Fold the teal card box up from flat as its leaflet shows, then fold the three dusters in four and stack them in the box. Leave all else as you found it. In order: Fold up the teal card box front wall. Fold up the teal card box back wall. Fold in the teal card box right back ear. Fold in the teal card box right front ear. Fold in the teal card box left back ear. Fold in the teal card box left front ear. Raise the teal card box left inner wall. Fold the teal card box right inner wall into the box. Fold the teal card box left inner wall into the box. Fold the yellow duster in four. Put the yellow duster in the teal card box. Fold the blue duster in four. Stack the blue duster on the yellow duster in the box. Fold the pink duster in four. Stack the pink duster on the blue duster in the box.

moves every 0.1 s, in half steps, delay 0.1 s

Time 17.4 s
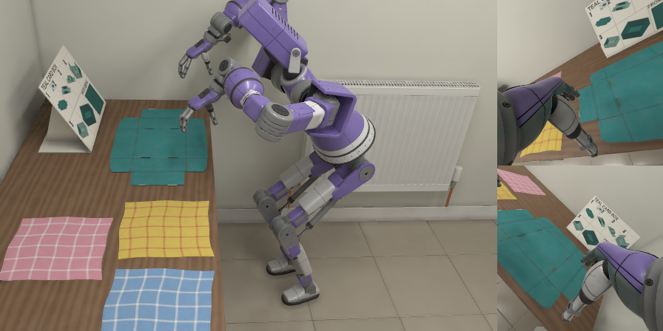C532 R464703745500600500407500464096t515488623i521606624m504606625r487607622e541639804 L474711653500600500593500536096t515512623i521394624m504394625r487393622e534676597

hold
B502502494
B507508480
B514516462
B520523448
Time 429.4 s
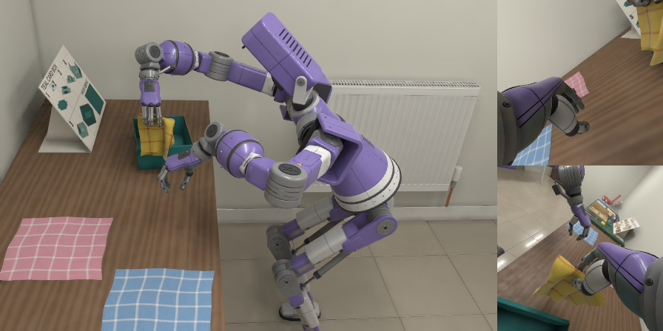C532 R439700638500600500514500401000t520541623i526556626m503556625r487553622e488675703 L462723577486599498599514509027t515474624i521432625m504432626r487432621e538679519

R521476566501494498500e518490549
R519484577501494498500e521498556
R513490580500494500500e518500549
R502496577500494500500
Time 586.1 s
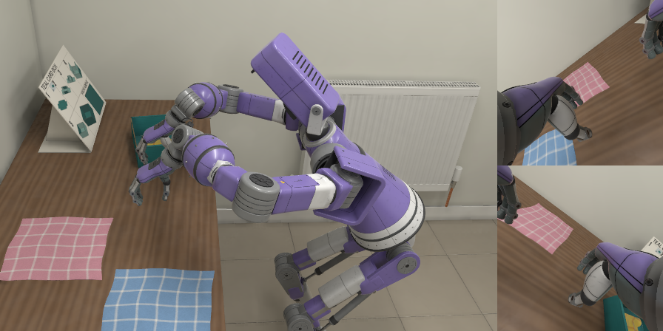C532 R446717597500600500400500491052t515513625i521580626m504580625r487580622e500693663 L450717548501600500600499509052t515487625i521420626m504420625r488419622e521671487

B496541499
B496542499
B496541500
B495541500
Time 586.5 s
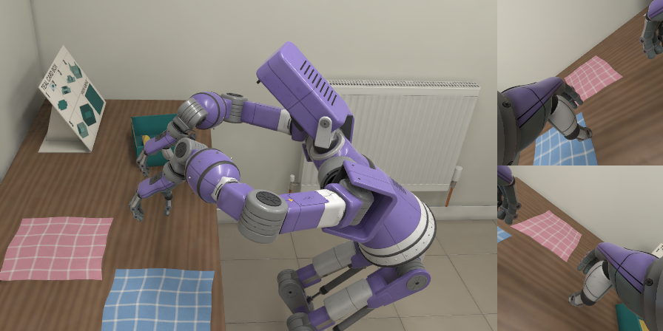C532 R449717580500600500400500491052t515513625i521580626m504580625r487580622e504693646 L453717531501600500600499509052t515487625i521420626m504420625r488419622e524671470

B495540500
B496539499
B496539500
B496538500
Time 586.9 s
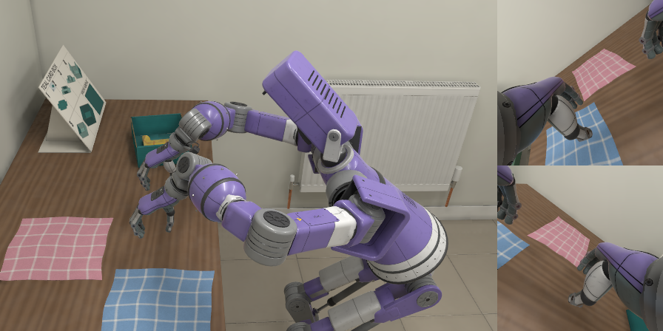C532 R452717563499600500400499491052t515513625i521580626m504580625r487580622e507693629 L457717515501600500600499509052t515487625i521420626m504420625r488419622e527671453

B496537500
B496536499
B496534500
B497533500
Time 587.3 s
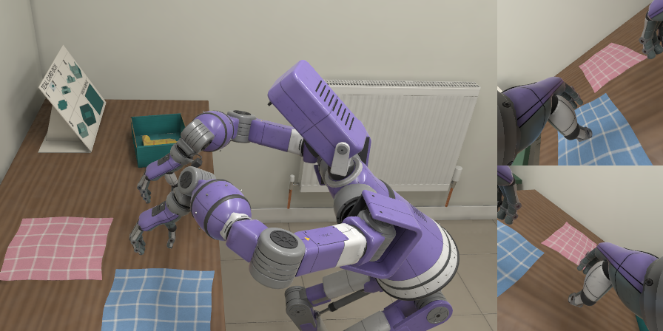C532 R455717548500600500400500491052t515513625i521580626m504580625r487580622e510693614 L460717499501600500600499509052t515487625i521420626m504420625r488419622e530671439

B497532500
B497530499
B497529500
B497527500
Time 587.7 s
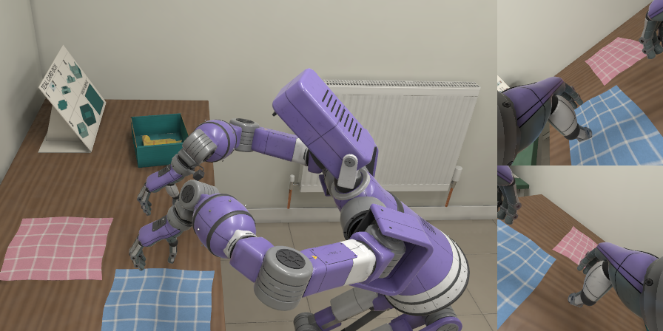C532 R457717537500600500400500491052t515513625i521580626m504580625r487580622e512693605 L462717488501600500600499509052t515487625i521420626m504420625r488419622e531671429

B497525500
B497523500
B498521500
B498520500
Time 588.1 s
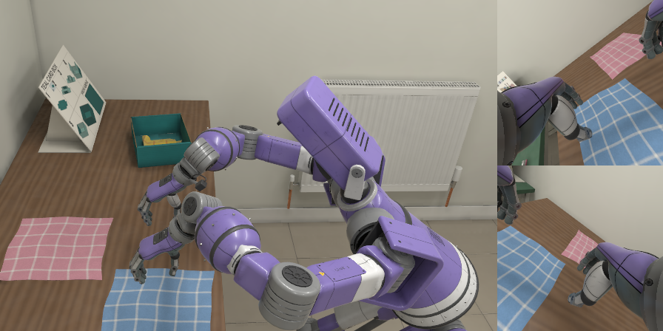C532 R460717525500600500400500491052t515513625i521580626m504580625r487580622e514693592 L464717476501600500600499509052t515487625i521420626m504420625r488419622e534671416

B498519499
B498517500
B498514500
B499512500
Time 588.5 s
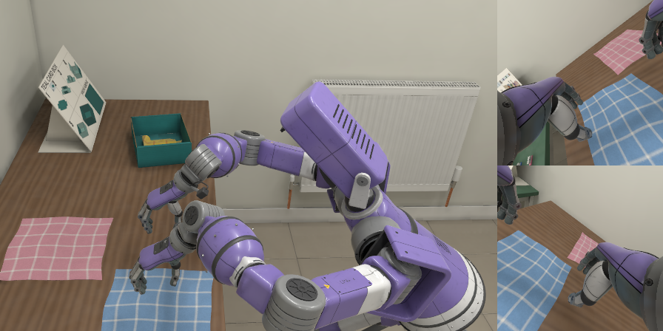C532 R461717518500600500400500491052t515513625i521580626m504580625r487580622e515693586 L465717470501600500600499509052t515487625i521420626m504420625r488419622e535671410

B499510500
B499508500
B499506500
B500504500
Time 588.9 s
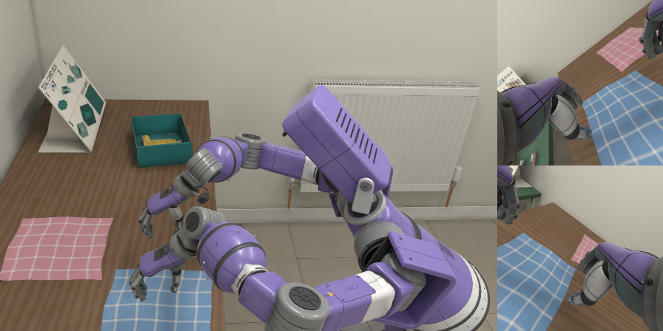C532 R462717514500600500400500491052t515513625i521580626m504580625r487580622e516693581 L466717465501600500600499509052t515487625i521420626m504420625r488419622e536671406

hold
hold
hold
hold
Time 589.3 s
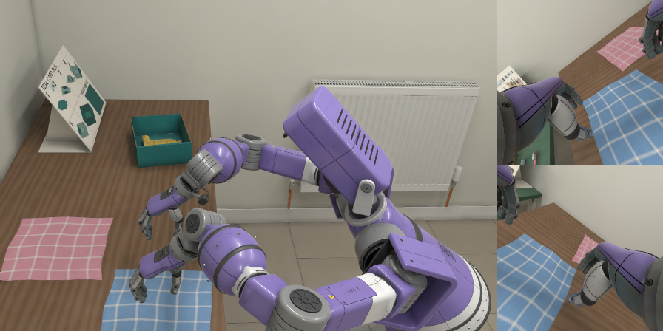C532 R462717513500600500400500491052t515513625i521580626m504580625r487580622e516693581 L466717464501600500600499509052t515487625i521420626m504420625r488419622e536671405

hold
R500510500 L498510499
R500520503500502500500 L497520498500502500500
R500532503 L495532494
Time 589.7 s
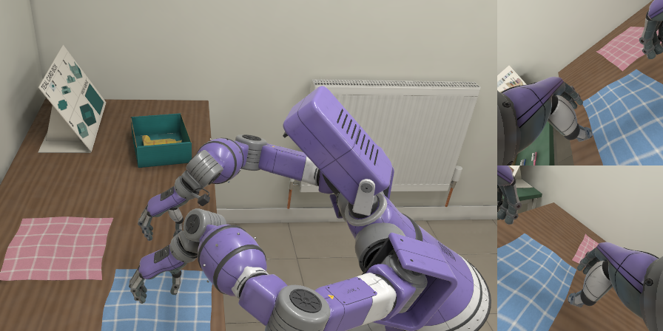C532 R462719513500600500400500491052t515513625i521580626m504580625r487580622e516694581 L466718464501600500600499509052t515487625i521420626m504420625r488419622e536671405

R499540502500502500500 L493540492500502500500
R499544502500504500500 L493546492500504500500
R500546503 L494546495
R500544503500502500500 L494546495499504502500
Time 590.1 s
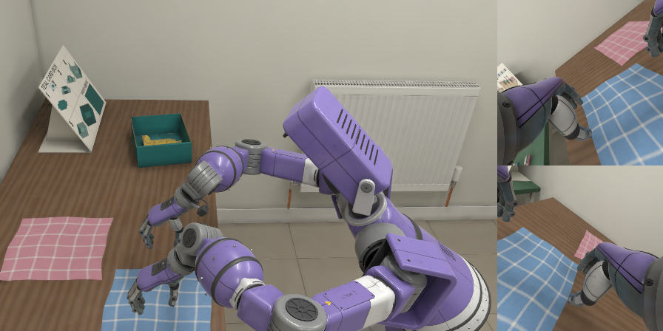C532 R462728514500600500400500494052t515513625i521580626m504580625r487580622e517699582 L465728463501600500600499506052t515487625i521420626m504420625r488419622e535677404

R500546503500502500500 L495546496e498518496
R502546501500504500500 L496546495502502501500e500518497
R502546501500504500500 L498546496502502501500e501516496
R499544502 L498544496500504500500e501518496
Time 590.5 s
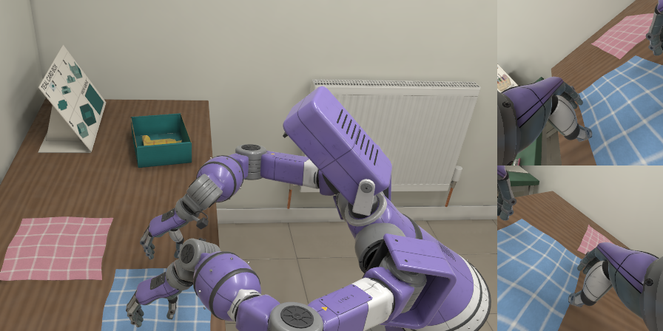C532 R462738514500600500400500496052t515513625i521580626m504580625r487580622e518704583 L464738462500600500600500504052t515487625i521420626m504420625r488419622e535681403

R499544502 L498544499
R500546503 L498546499
R500546503 L500546497
R500536500 L501536498
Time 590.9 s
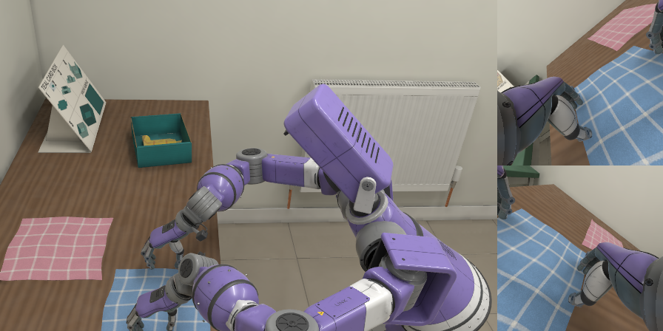C532 R462747515500600500400500496052t515513625i521580626m504580625r487580622e520708584 L463747461500600500600500503052t515487625i521420626m504420625r488419622e534685403

R500526500 L500526500
R500514500 L500514500
L500504500
hold
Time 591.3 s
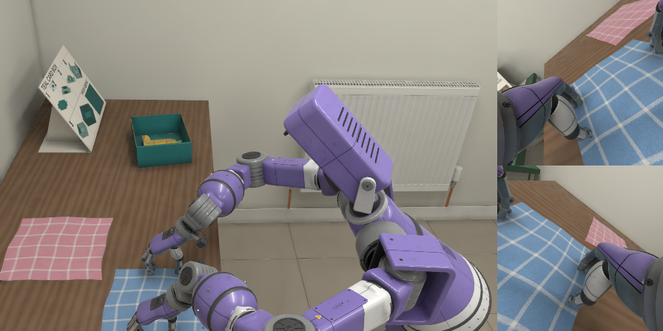C532 R462751515500600500400500496052t515513625i521580626m504580625r487580622e520710584 L463751461500600500600500503052t515487625i521420626m504420625r488419622e534687403

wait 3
R500502500 L500504500
R500506500 L500506500
R500510500 L500508500
R500508500 L500508500
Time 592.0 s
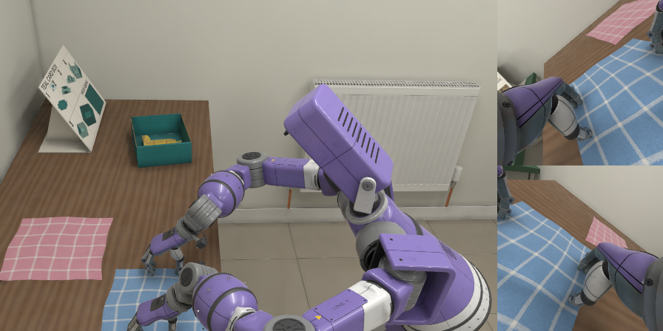C532 R462752515500600500400500496052t515513625i521580626m504580625r487580622e521710584 L463752461500600500600500503052t515487625i521420626m504420625r488419622e534688403

L500506500
hold
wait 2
R500504500 L500504500
R500506500 L500506500
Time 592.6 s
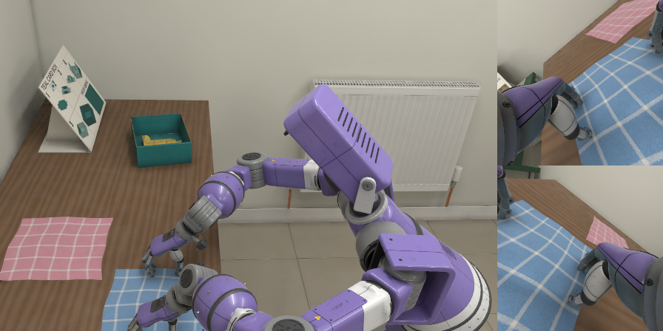C532 R462752515500600500400500496052t515513625i521580626m504580625r487580622e521711584 L463753461500600500600500503052t515487625i521420626m504420625r488419622e534689403

R500508500 L500508500
R500510500 L500510500
L500512500t500499499m500499500
hold
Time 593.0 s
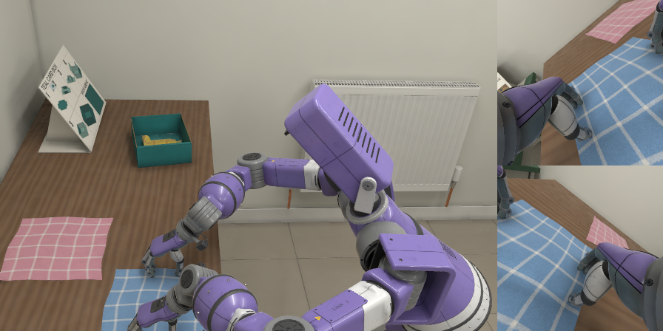C532 R462753515499600500400499496052t515513624i521580626m504580625r487580622e521711583 L463753461500600500600500503053t515487625i521420626m504420625r488419622e534689403

L500510500
hold
Lm501499501
Rt501500500m500500501
hold
Lt500499501m500498501
R500510500i500501500
hold
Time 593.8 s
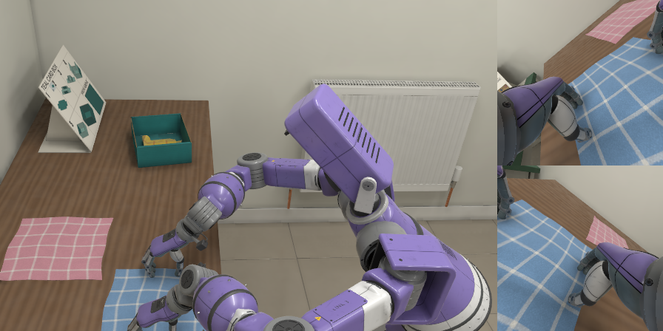C532 R462753515499600500400499496052t515513624i521580626m504580625r487580622e521711583 L463753461499600500600501503052t515487624i521420626m504420625r488419622e534689403

Rt500503500i500497500m500497500r500497500 Lt500497500i500503500m500502501r500503500
Rt500505500i500495500m500495500r500495500 Lt500495500i500505500m500505500r500505500
Ri500495500r500495500 Li500505500r500505500
Ri500495500m500495500r500495500 Lt500495500i500506500m500505500r500505500
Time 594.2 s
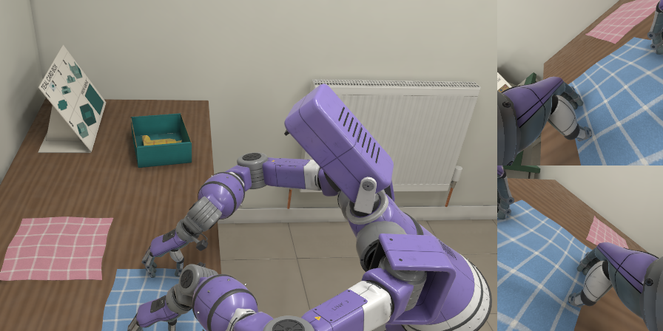C532 R462753515499600500400499496048t515514624i521577626m504577625r488577622e521711583 L463753461500600500600500503048t515486625i521423626m504423625r488423622e534689403

Rt500505500i500494500m500495500r500495500 Li500506500m500505500r500505500
Ri500494500m500495500r500495500 Lt501495500i500506500m500505500r500505500
Rt500505500i500494500m500495500r500495500 Lt501495500i500506500m500505500r500505500
Rt501506500i500494500m500495500r500495500 Lt501494500i500506500m500505500r500505500
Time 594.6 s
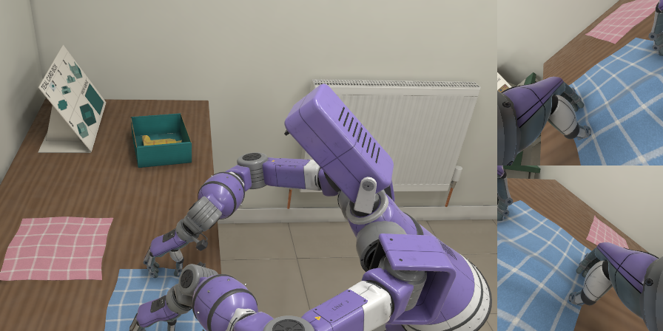C532 R462753515500600500400500496040t514516624i521571626m504571625r488571622e521711583 L463753461500600500600500503040t515483625i521429626m504429625r488429622e534689403

R500508500i500494500m500495500r500495500 Li500506499m500505500r500505500
Rt501506500i500494500m500495500r500495500 Lt500494499i500507499m500505500r500505500
R500510500t500506500i500493500m500495500r500495500 Lt500493500i500506500m500505500r500505500
Rt500507500i500493500m500495500r500494500 Lm500504500r500505500
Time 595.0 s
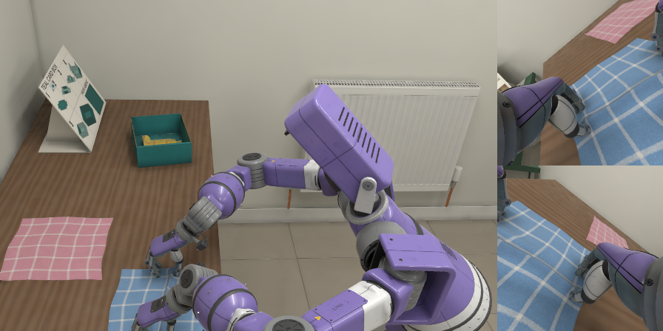C532 R462753515500600500400500496031t515519625i521565626m504565625r488564622e521711583 L463753461500600500600500503029t515479624i521436625m504435625r488436622e534689403

Rt500507499i500493499m500495500r500494500 Lt500494500i500505500m500504500r500505500
Rt500508500i500492499m500495500r500494500 Lt500494500i500506500m500505500r500505500
Rt500507500i500492499m500495500r500494500 Lt500494500i500506500m500505500r500505500
Rt500507500m500494500r500494500 Lt500493500i500506500m500505500r500505500
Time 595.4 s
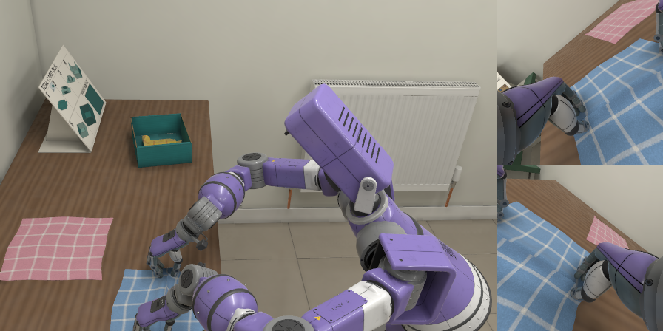C532 R462753514499600500400499496017t515526625i521555626m504559625r487556622e521711583 L463753462500600500600500503016t515472625i521442626m504441625r488443622e534689403

R499510502t500507500i500494500m500495500r500494500 Lt500493499i500507499m500505500r500505500
Rt500508500i500495500m500495500r500494500 L500510497t500492499i500507499m500505500r500505500
Rt500508500i500494499m500495500r500495499 Lt500497499i500507499m500505500r500505500
R499508502m500495500 Li500506499m500505500r500506500
